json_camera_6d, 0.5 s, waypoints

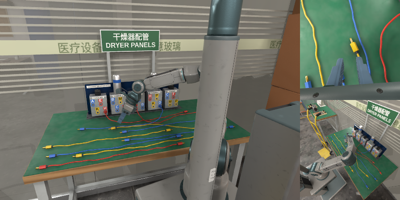R -166 110 1014, -51 81 30, -2 -36 93, 24. Camera 535, 1 -93 -36
{"arm": {"position": [-0.166, 0.110, 1.014], "rotation": [-0.861, -0.467, -0.201, -0.022, -0.362, 0.932], "gripper": 0.024}}

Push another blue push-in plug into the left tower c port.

{"arm": {"position": [-0.137, 0.126, 0.991], "rotation": [-0.814, -0.375, -0.443, -0.323, -0.340, 0.883], "gripper": 0.024}}
